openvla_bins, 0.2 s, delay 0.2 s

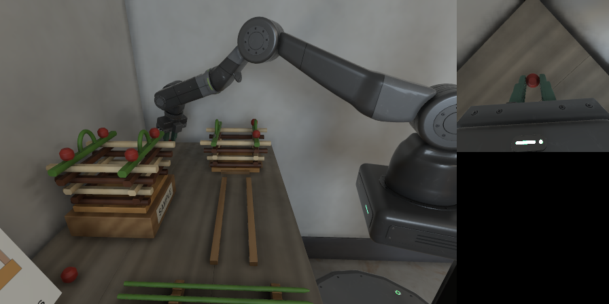R -244 -43 956, -27 75 61, 67 -31 68, 24. Base. Camera 397, -1 -92 -40

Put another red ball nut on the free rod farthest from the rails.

161 104 117 127 67 101 32 128 128 128
